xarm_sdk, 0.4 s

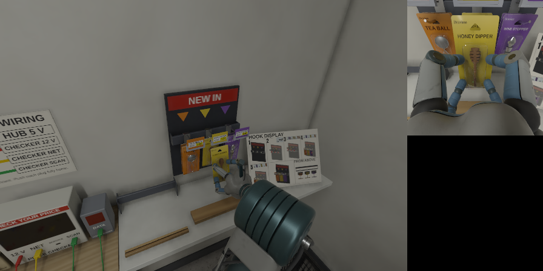R 600 89 228, 89 40 -23, 14 -72 -68, 67, tips 0 -43 156, 43 0 157, 0 43 157, -43 0 157. Base. Camera 31 164 728, 87 1 -50, 1 -100 0
arm.set_servo_cartesian([600.1, 88.8, 227.7, -108.7, -43.9, -52.5])
arm.set_gripper_position(355)
arm.move_thumb(0.0, -42.9, 156.5)
arm.move_index(43.2, 0.0, 156.8)
arm.move_middle(0.0, 43.1, 156.7)
arm.move_ring(-43.2, 0.0, 156.7)
base.move(0.0, 0.0, 0.0)

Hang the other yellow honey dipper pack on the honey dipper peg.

arm.set_servo_cartesian([605.1, 86.3, 231.6, -104.4, -44.4, -55.6])
arm.set_gripper_position(277)
arm.move_thumb(0.0, -24.5, 150.8)
arm.move_index(12.7, 0.0, 145.4)
arm.move_middle(0.0, 13.6, 145.4)
arm.move_ring(-12.8, 0.0, 145.4)
base.move(0.2, 0.0, 0.0)
